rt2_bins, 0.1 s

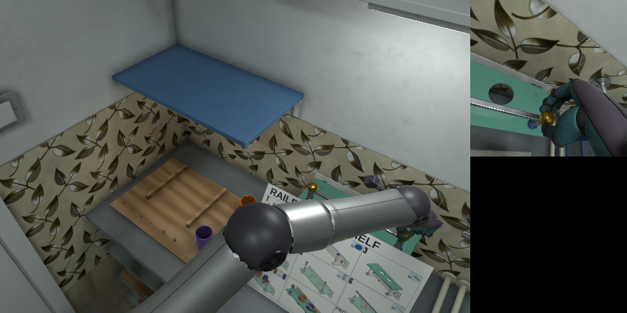R 711 -304 1076, 0 0 -100, 95 -30 0, 15, tips 9 31 123, 25 59 125, 5 63 125, -10 42 56, -22 42 51. Base. Camera 24 -288 1834, 59 44 -68, 60 -80 0

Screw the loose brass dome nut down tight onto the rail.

0 128 128 128 127 128 115 254 128 128 128 128 128 128 128 128 128 128 128 128 128 128 128 128 128 128
